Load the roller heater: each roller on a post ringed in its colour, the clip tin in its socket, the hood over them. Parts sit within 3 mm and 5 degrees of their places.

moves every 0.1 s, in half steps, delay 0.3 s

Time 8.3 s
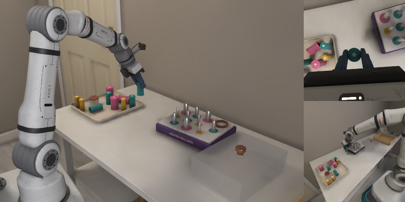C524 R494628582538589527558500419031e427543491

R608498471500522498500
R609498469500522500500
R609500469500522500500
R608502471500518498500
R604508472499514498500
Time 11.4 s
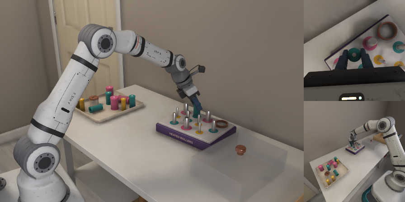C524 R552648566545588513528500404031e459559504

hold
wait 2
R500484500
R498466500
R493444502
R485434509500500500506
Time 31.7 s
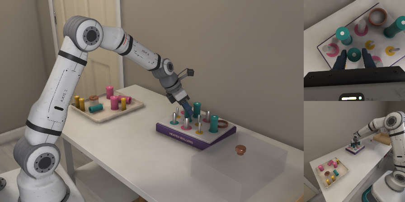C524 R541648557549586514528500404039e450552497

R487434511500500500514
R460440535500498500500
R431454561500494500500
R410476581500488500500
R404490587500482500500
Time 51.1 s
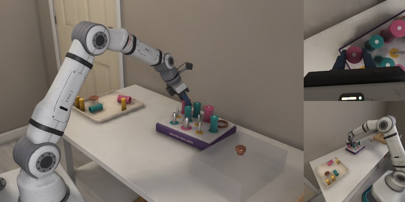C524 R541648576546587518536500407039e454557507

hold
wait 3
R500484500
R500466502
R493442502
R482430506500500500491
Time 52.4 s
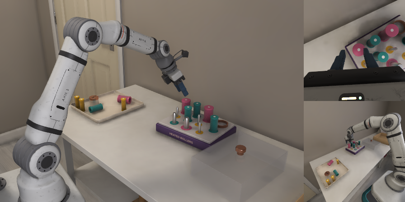C524 R534634579545587519538500408041e449553503

R388502542500478500500
R388500542500478500500
R390500543500478502500
R390498543500476502500
R390500543500476502500
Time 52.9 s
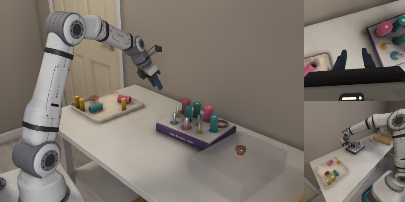C524 R509632589542587526552500415038e436548501

R388502542502478500500
R393510539502480500500
R413536534500482500500
R438560524500488502500
R468566515500494502500
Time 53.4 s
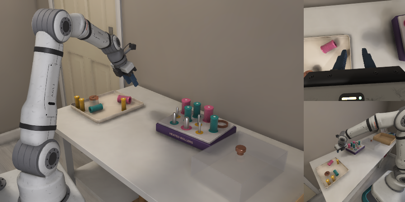C524 R478633601535587534570500428038e427546501

R487552503
R498530500
hold
hold
hold
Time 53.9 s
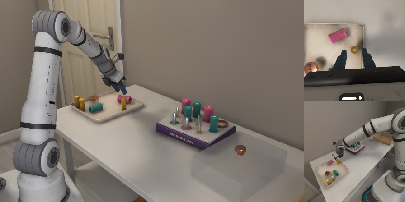C524 R467645605532587536575500434038e425548506

hold
R503514505
R504532507
R508550510
R510552511
R510542511
R506528508
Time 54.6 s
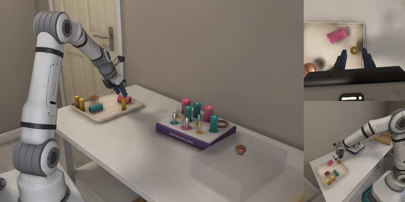C524 R467649606532587537575500434038e425549509

R503514503
hold
hold
R498498500500500500480
hold
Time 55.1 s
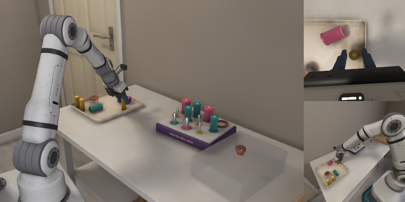C524 R469659608532587536575500434038e428553515

hold
hold
hold
hold
hold
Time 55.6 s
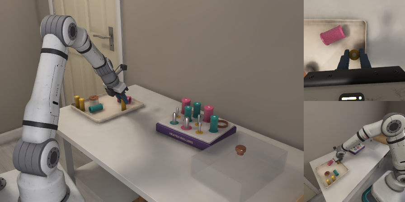C524 R469659608532587536575500434024e428553515

hold
R500482500
R500458498
R500426498
R503406497500502500500
R515396489500506500500
R531400477500512500500
R557420461500520500500
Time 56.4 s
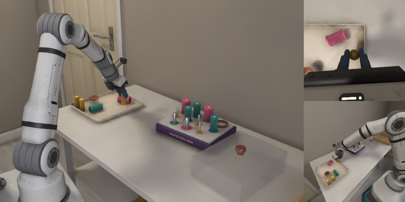C524 R469648608532587537575500434024e427551511

R578446445500526500500
R591474434500528500500
R594492431500528500500
R595500431498530500500
R595500431498530500500
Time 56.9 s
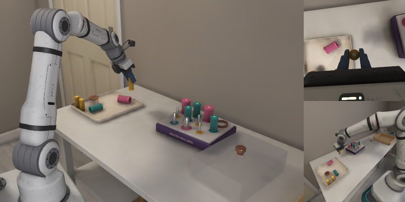C524 R482628599537587531564501423024e426546500

R596500429500530498500
R594500429500530498500
R594500429498530500500
R595500431498528500500
R595500431500528500500
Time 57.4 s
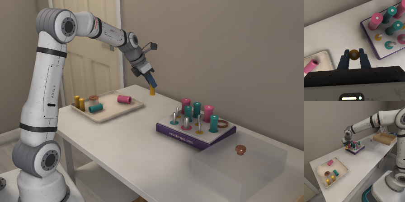C524 R504628582543587522544501410024e432545496

R594498429500530500500
R594500431500528500500
R594500431500524498500
R589506433499518498500
R581512440498512500500
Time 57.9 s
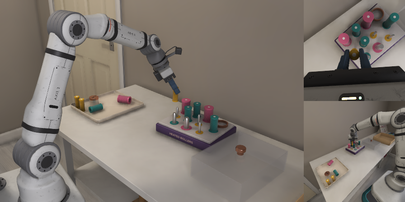C524 R531628562547588508517500401024e440547494

R560522457500506500500
R537526474
R515518489
hold
hold
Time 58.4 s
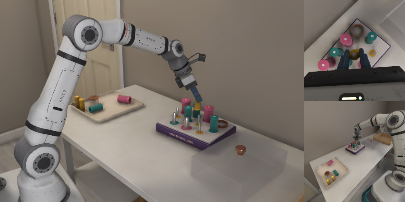C524 R550632548548588503505501400024e450550494

R498498500
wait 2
R500506500
R498516501
R498520501
R498522500
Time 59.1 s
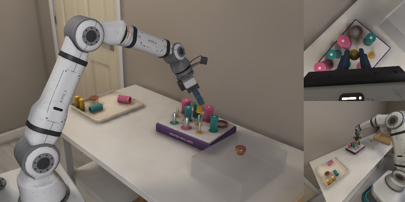C524 R551633547548588503505500400024e452551494

R500528498
R500536500
R500540500
R500538500
R500532500
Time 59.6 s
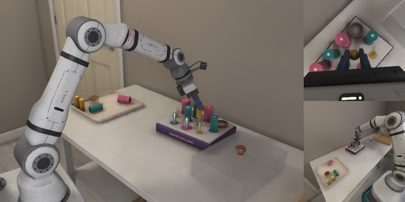C524 R551638547548588503505501400024e453552495

R500526500
R498514500
hold
R500502500
hold
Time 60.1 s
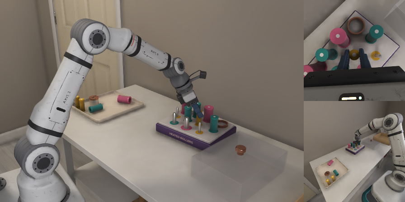C524 R551648547548587503505500400024e456554497

R500502500500500500510
R500502500500500500508
hold
hold
hold
hold
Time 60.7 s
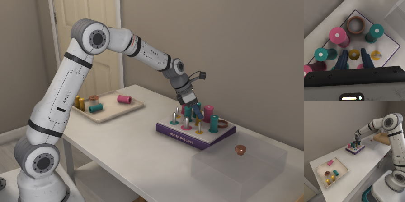C524 R551648547548587503505500400033e456554497

R500482500500502500500
R498466501
R484448506500500500500
R466442514500500500506
R438454526506508501500
R415476535513518505500
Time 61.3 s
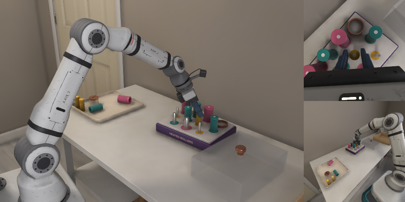C524 R551645547548587502504500400032e455553496

R410492537523532508500
R417498535528544511500
R424502533534554513500
R430502532539562516500
R433500529541566518500
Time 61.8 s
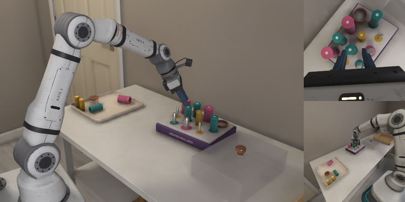C524 R535636554547588504492509401038e444548494

R436500527538568520500
R436502527536570519500
R436500527536570521500
R436500527535570523500
R437500528535570525500
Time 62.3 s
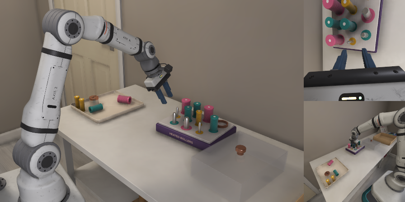C524 R517636562539592511440534427038e437545492

R437502528533570525500
R436500527531570526500
R435500529528570528500
R435500529528570530500
R436500527526570529500
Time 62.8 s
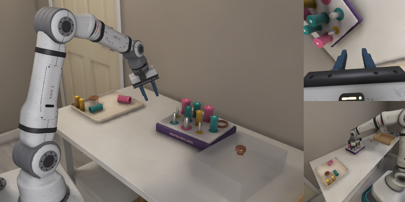C524 R502636568530594517407533482038e432544490

R436500527523570531500
R436500527523570532500
R436500527522570534500
R436498527520572536500
R436498527518572535500
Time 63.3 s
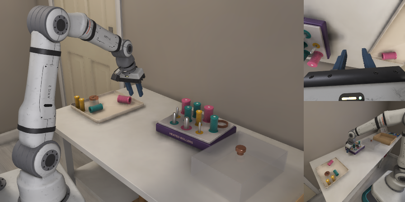C524 R484636576520595525415504552038e428543489

R435500529516570537500
R434500527513570538500
R436500527511570538500
R436500527511570538500
R436498527511570540500
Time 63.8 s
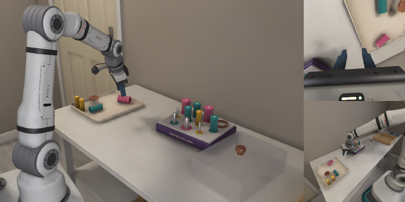C524 R467636584509594532466473590038e424542489

R436498527508568541500
R435498529506568543500
R435500529503568544500
R433498529502568544500
R429498530502566544500
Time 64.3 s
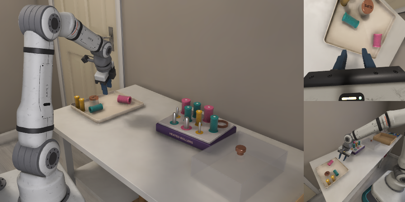C524 R451636591499592538535465587038e422542490

R424498531501560539500
R420502532500550533500
R422520532498536526500
R431540530500524518500
R456552520500512510500
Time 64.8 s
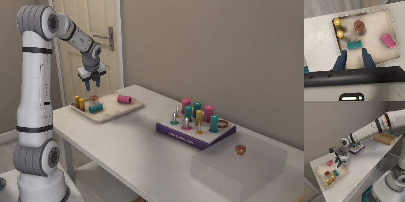C524 R433636599489589543586487549038e419542492

R480546507501504504500
R496526501
R500510500500500500500
hold
hold
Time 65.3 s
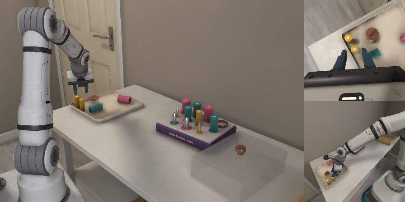C524 R419644605486588545595500531038e417545499

R499514504
R498532510
R497548514
R496552516
R497542512
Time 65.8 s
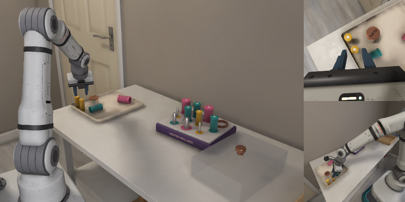C524 R419646605486588545595500531038e417545501

R498530508
R499514504
hold
hold
R500498498500500500481
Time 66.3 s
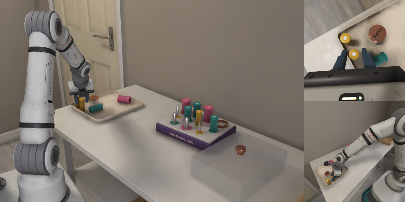C524 R418658608486588545595500531038e417549509

hold
hold
hold
hold
hold
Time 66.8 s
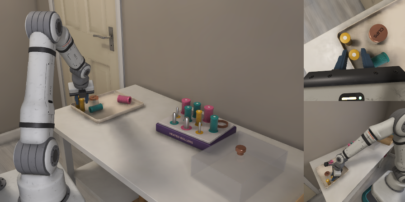C524 R418659608486588545595500531029e418549509

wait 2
R500480500
R500458500
R500426500
R504406499500502500500
R525390492500508500500
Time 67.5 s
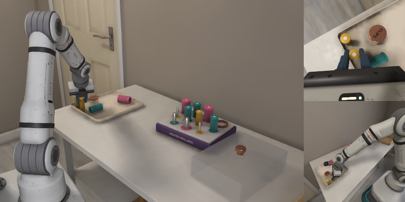C524 R418656608486588545595500531024e417549509

R550392482500514500500
R584420469500520500500
R611456460500524500500
R627484455500528500500
R628496456500530500500
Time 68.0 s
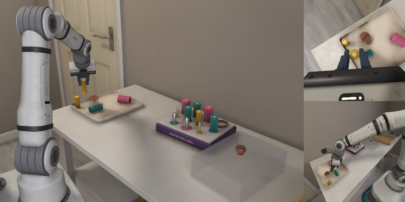C524 R425632606489588546597500524024e417543496

R629502454498532500500
R631502454499532498500
R631500452499530498500
R631502452500530500500
R631502454500532500500
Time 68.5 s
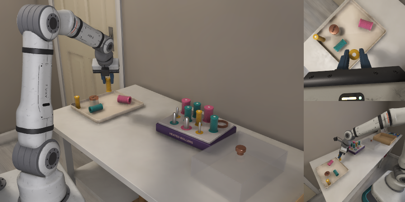C524 R457628594500588547600501499024e422541488

R631502454500532498500
R629500452499530498500
R631502452498530500500
R629502452500528500500
R627504453500526498500
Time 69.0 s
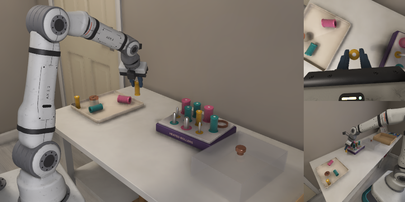C524 R490628582513588546596501472024e428542486

R618506457500518498500
R604514464499512498500
R574524475
R543528484
R518518492500500500500
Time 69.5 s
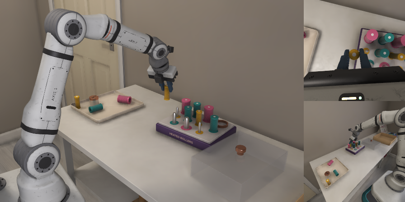C524 R521629570522588542588501453024e440545489

hold
R500500500
hold
hold
R498506501
R498514501
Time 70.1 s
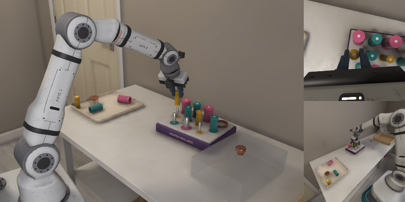C524 R530634567523588541587500452024e447548491

R500520502
R500522500
R500528500
R500534500
R500540500
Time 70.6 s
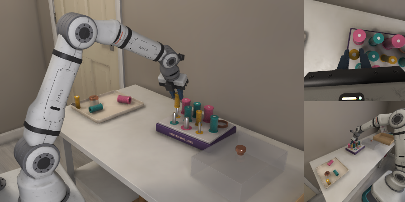C524 R529637567523588541587500452024e447548491

R500538500
R500532500
R500526500
hold
hold
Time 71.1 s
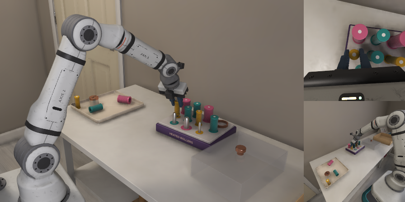C524 R529645567523588541587500451024e450550493

R500502500
hold
R500502500500500500510
R500502500500500500508
hold
hold
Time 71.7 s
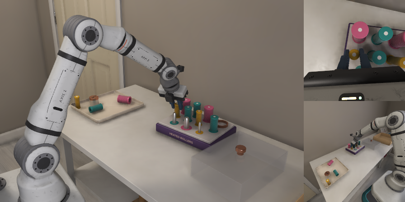C524 R529648567523588541587500452024e451551494

hold
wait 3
R500482500
R498464500
R491440502
R475430508500500500506
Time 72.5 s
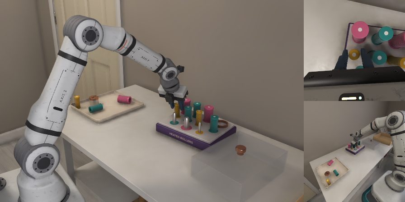C524 R529648567523588541587500452032e451551494

R438438524500494500500
R400460539500488500500
R374482549500482500500
R368494552500474500500
R365500553500470500500
